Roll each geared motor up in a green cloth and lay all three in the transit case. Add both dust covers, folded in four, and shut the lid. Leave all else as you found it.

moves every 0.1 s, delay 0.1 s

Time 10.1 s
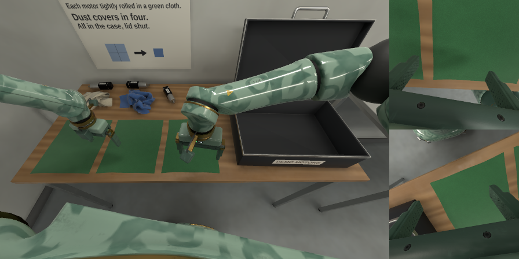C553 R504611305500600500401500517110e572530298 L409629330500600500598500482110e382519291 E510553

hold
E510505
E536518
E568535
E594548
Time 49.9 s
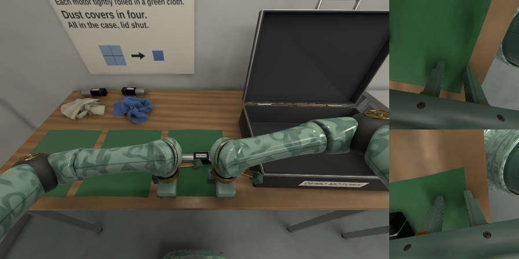C549 R520629293500600500500500400033e591558297 L482629295500600500500500400031e410581287 E500549

hold
hold
L500500499
R500500500 L499501499
R500501500 L500502500
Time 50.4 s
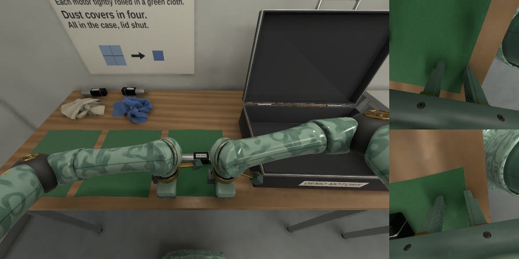C549 R520629293500600500499500400033e591558297 L482629295500600500500500400031e410581287 E500549

R500502500 L500502500
R500502500
R500502500
R500502499
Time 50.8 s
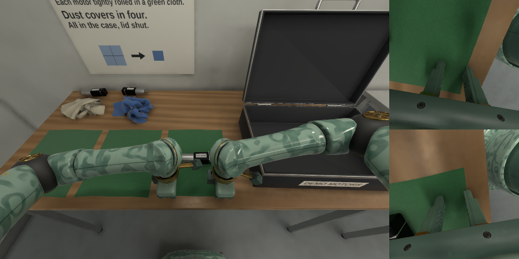C549 R520630293500600500499500400033e591559297 L481629295501600500500500400031e410581287 E500549

R500502499
R500502500
R500502500500500500497
hold
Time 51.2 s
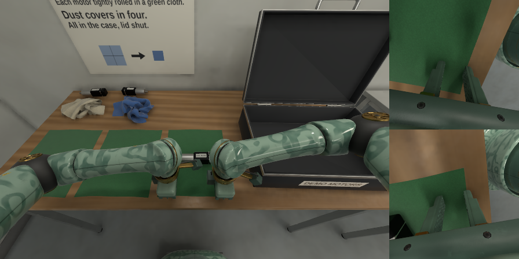C549 R520631293500600500499500400032e591559297 L481629295501600500500500400031e410581287 E500549

hold
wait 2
R500501500500500500497 L500502500500500500496
R500501501
R500502502501500500496 L500502501499500500496
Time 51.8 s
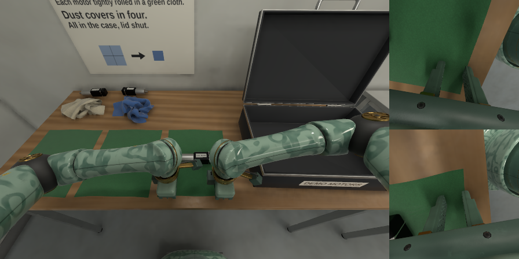C549 R520631293500600500499500400027e591559297 L481629295501600501500501400027e410581287 E500549

R500502503
R500502503500500500496 L500502502500500500496
R500501503
R501501503500500500496 L499502502500500500496
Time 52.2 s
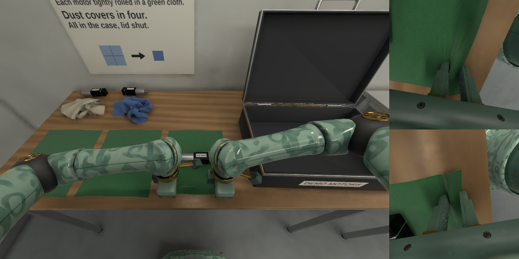C549 R520631294500600500500500400019e591559297 L482629296501600500500500400019e410581287 E500549

R501502503 L499502502
R500502502501500500496 L500502502499500501497
R500502502 L500502503
R500501503500500500497 L500502503500500500497
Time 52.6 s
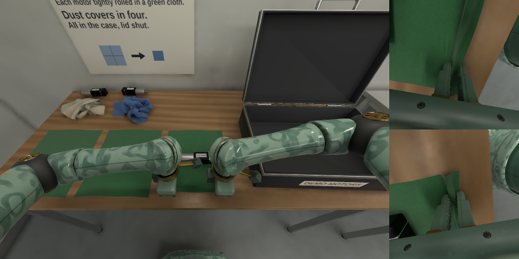C549 R520631295500600500500500400012e591559297 L482629297500600500499500400012e410581287 E500549

hold
R500502502500500500497 L499502501500500500497
R500502503 L499502502
L500503502
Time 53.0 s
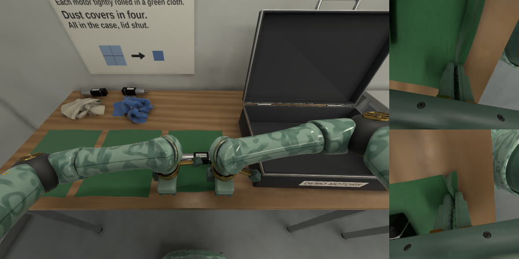C549 R520631295500600500500500400006e591559297 L482629297500600500499500400004e410581287 E500549

R501501503 L500502502500499500497
R501501503501500500497 L500502502
R500502502 L500502502500500500500
L500502501500500500504
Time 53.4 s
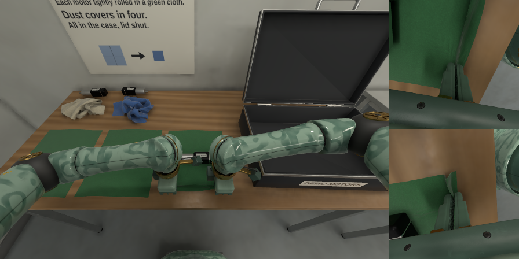C549 R520631296500600500500500400004e591559297 L481629298500600500500500400002e410581287 E500549

hold
hold
R500502501500500500504
hold
R500502500500500500504
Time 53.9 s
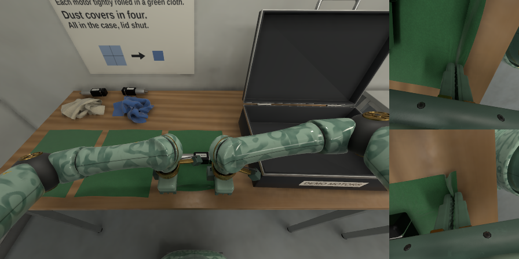C549 R520631296500600500500500400006e591559297 L482629298500600500500500400002e410581287 E500549

hold
hold
R500493503 L499493503
R500484506 L499485506
R500477510498500500500 L500479509498501500500
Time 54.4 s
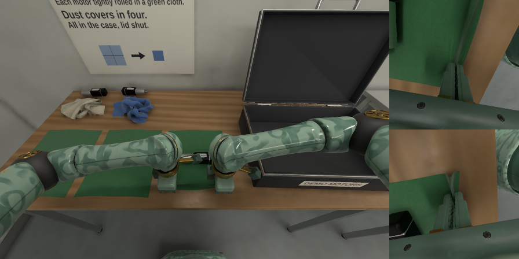C549 R520629297500600500500500400006e591558297 L481627299500600500500500400002e410580288 E500549

R500475512496500500500 L500475512496501500500
R500475516494500500500 L500475517494500500500
R500477520491500500500 L500477521492499500500
R500480524489500500500 L500480524489500500500
